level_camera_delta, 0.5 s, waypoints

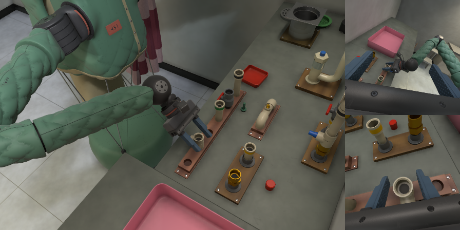R 31 753 513, 61 65 -45, -59 0 -81, 52. L 166 365 806, -44 26 -86, -90 -18 40, 110. Base. Camera 817, -6 77 64, 100 8 0

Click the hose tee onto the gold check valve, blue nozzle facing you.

R501511499500500499467 L500500501500500500500 B500500500
